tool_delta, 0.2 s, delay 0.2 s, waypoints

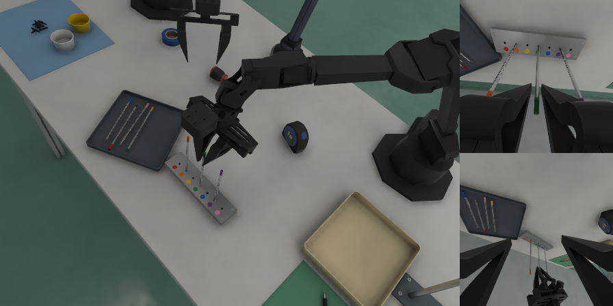R 10 546 603, 3 84 -54, 100 0 6, 66. L 23 577 345, -33 88 -34, 72 0 -69, 13. Camera 713, 11 84 53, 99 -14 0

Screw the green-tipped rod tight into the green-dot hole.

R500500500500501500500 L499501498465497439500
